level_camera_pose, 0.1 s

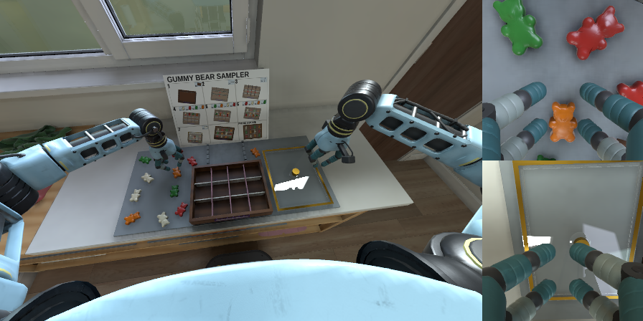R 253 434 300, 0 100 0, -99 0 -11, 11, tips 19 -13 131, 19 14 131, -19 14 131, -19 -14 131. L -282 548 362, -2 100 3, 90 0 45, 27, tips 18 22 131, 19 -22 131, -19 -22 131, -19 22 131. Base. Camera 593, 0 83 56, 100 0 0
R563609325500600500401500489011t500500500i500500500m500500500r500500500 L430637340498600503590500545027t500500500i500500500m500500500r500500500 B500500500

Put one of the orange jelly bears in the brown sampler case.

Ri500499500 L430642340498600503590500543027
